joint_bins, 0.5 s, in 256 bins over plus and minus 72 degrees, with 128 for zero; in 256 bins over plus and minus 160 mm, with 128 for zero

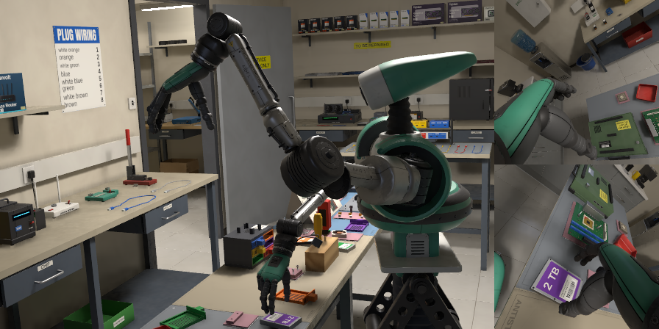R joints 47 53 -82 118 51 -42 5, 342 -57 60, 0 -1 -100, 45 89 -1, 79, tips 15 0 125, 23 94 125, 6 94 125, -10 40 66, -21 39 60. L joints 105 48 -45 78 69 -113 19, 482 331 624, 0 0 -100, -100 1 0, 96, tips 15 12 123, 21 -106 124, 4 -106 125, -13 -107 122, -28 -104 102. Torso joints 406. Base. Camera 164 1579 763, 15 -97 -18, -99 -14 -6

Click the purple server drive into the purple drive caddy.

122 124 126 120 121 135 127 210 128 128 128 128 128 128 128 128 128 128 128 128 128 128 128 128 128 128 128 128 128 128 255 128 128 128 128 128 128 128 128 128 128 128 128 128 128 128 128 128 128 128
